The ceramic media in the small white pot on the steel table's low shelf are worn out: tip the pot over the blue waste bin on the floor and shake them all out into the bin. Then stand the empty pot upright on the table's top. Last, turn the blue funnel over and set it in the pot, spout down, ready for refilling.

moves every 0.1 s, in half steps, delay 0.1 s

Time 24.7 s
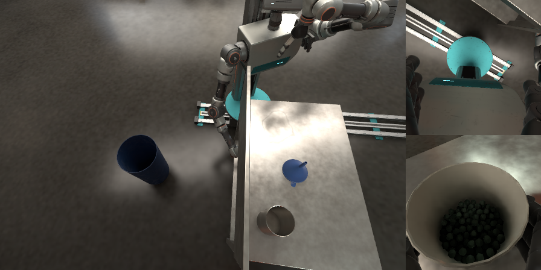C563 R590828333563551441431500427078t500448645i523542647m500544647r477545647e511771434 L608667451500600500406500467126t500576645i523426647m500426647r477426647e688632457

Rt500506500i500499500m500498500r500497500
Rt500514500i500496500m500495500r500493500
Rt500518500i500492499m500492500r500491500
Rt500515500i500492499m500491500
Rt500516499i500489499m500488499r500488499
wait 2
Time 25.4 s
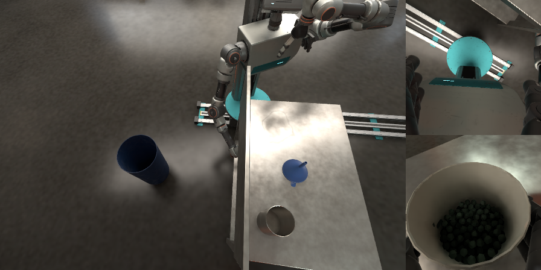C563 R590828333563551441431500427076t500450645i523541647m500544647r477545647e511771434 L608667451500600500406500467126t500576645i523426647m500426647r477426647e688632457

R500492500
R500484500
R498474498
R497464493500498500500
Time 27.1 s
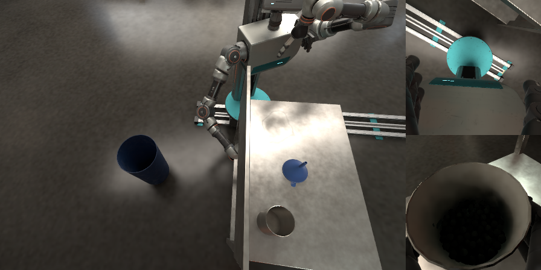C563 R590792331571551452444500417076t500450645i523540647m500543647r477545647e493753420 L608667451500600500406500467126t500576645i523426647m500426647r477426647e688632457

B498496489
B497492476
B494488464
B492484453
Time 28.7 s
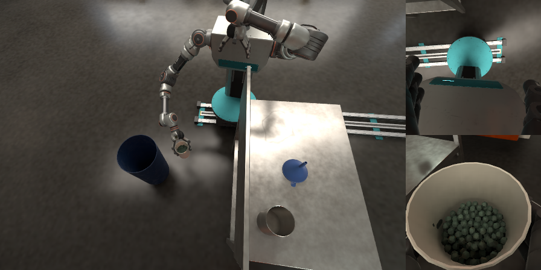C563 R448792369530550419406500465076t500450645i523540647m500543647r477545647e421753498 L532667457500600500404500528126t500576645i523426647m500426647r477426647e601632414

B501493480
hold
hold
Rt500517499
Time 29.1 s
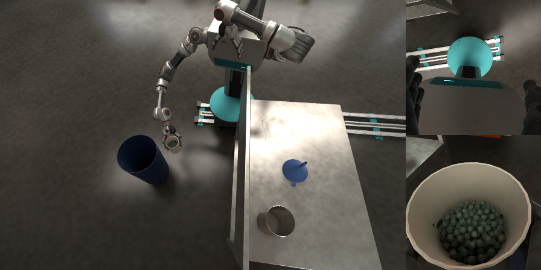C563 R434792377525550417404500472076t500450645i523540647m500543647r477545647e416753508 L525667458500600500406500535126t500576645i523426647m500426647r477426647e590631412

hold
hold
hold
hold
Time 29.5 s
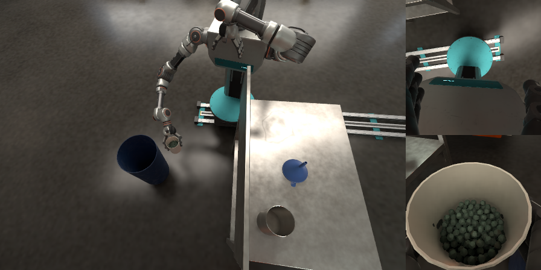C563 R435792377525551417404500471075t500450644i523540647m500543647r477545647e416753507 L525667458500600500406500535126t500576645i523426647m500426647r477426647e591632412

hold
R488492500500502500500
R474486498500504500500
R460476498500508500500
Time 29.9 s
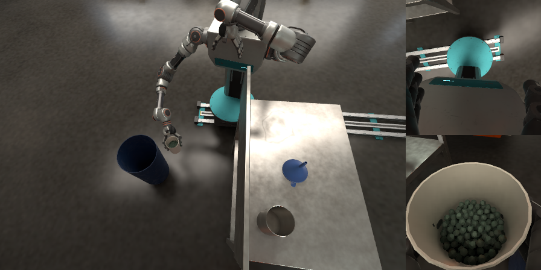C563 R434792377524551417404500472075t500450644i523540647m500543647r477545647e416753507 L525667458500600500406500535126t500576645i523426647m500426647r477426647e591632412

R448470497500512500500
R434462495500514500500
R422458493500516500500
R412452492500518500500
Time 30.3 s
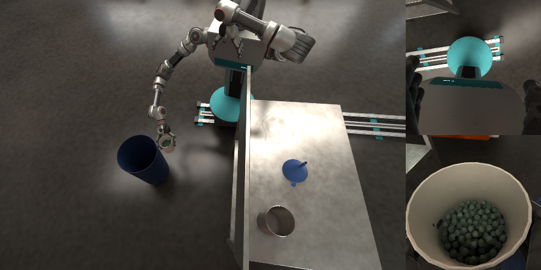C563 R423786376518551416402500480075t500450644i523540647m500543647r477545647e413749508 L525667458500600500406500535126t500576645i523426647m500426647r477426647e591632412

R410452491502520500500
R423458489500520502500
R437466491500516502500
R452476493500512500500
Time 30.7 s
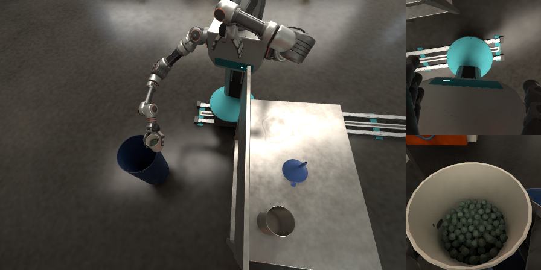C563 R404776374505551414400500494075t500450644i523540647m500543647r477545647e408742506 L525667458500600500406500535126t500576645i523426647m500426647r477426647e591632412

R466482495500508500500
R484492498
R496494499500502500500
R500498500500502500500
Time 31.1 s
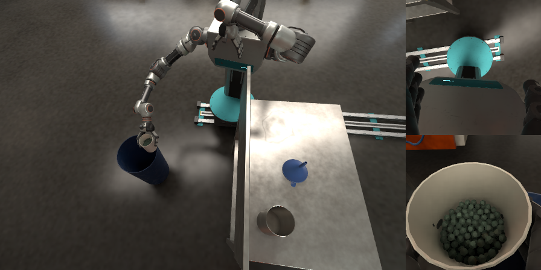C563 R396772373500551414400500500075t500450644i523540647m500543647r477545647e407740505 L525667458500600500406500535126t500576645i523426647m500426647r477426647e591632412

R500498500
hold
hold
hold
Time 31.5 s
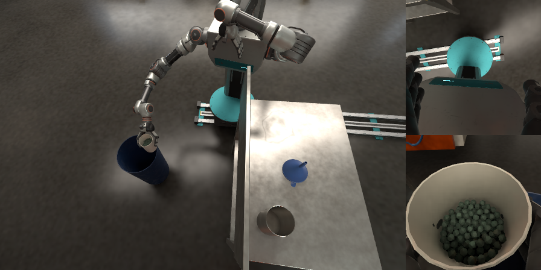C563 R396772372500551414400500501075t500450644i523540647m500543647r477545647e407740505 L525667458500600500406500535126t500576645i523426647m500426647r477426647e591632412

hold
hold
hold
hold
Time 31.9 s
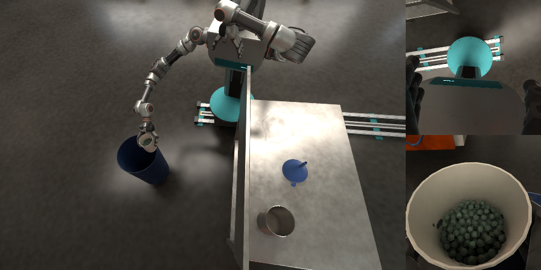C563 R396772372500551414400500501075t500450644i523540647m500543647r477545647e407740505 L525667458500600500406500535126t500576645i523426647m500426647r477426647e591632412

hold
hold
R497502495499504492500
R493508491496510483500
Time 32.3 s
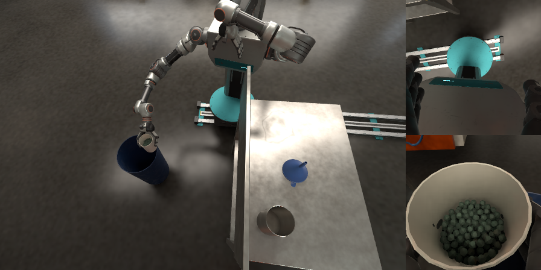C563 R396772372500551414400500501075t500450644i523540647m500543647r477545647e407740505 L525667458500600500406500535126t500576645i523426647m500426647r477426647e591632412

R491512489495516475500
R490514486494518469500
R486514484493520465500
R486516484493522463500
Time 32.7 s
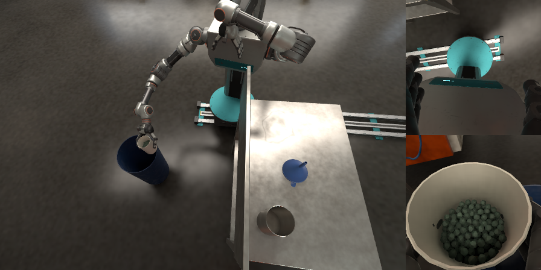C563 R394775370500548412402518510075t500450644i523540647m500543647r477545647e410743503 L525667458500600500406500535126t500576645i523426647m500426647r477426647e591632412

R486516486491522462500
R486514488491522462500
R486510488489522460500
R486508488489520460500
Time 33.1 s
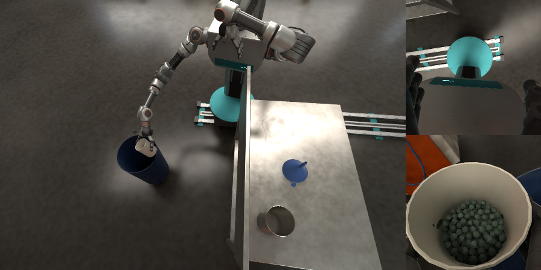C563 R391778366498543410414546523075t500450644i523541647m500543647r477545647e415748499 L525667458500600500406500535126t500576645i523426647m500426647r477426647e591632412

R485510490489520460500
R485508492489520460500
R485506492489518460500
R485504494489516460500
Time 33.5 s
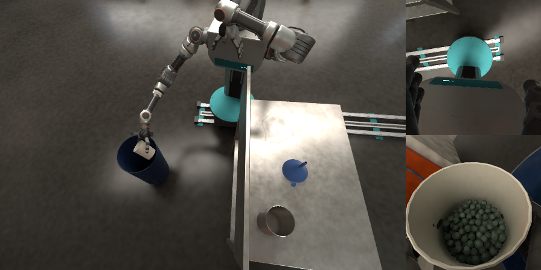C563 R388780364497536407437572530075t500451644i523541647m500543647r477545647e421753495 L525667458500600500406500535126t500576645i523426647m500426647r477426647e591632412

R484504496488516460500
R484502496488516460500
R486500498488516460500
R486498500488514460500
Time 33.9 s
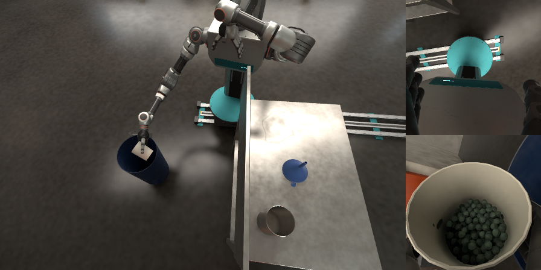C563 R384781363496529404465589528075t500451644i523541647m500543647r477545646e426756491 L525667458500600500406500535126t500576645i523426647m500426647r477426647e591632412

R486500500488514458500
R486498500486512458500
R486496502486510460500
R485492504486510460500
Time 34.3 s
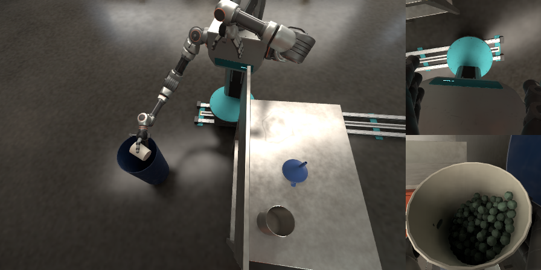C563 R381781363495521402498598521075t500451644i523541647m500543647r477545646e430758488 L525667458500600500406500535126t500576645i523426647m500426647r477426647e591632412

R483490506486510458500
R485492506484508457500
R485490508484506457500
R484488510484506457500
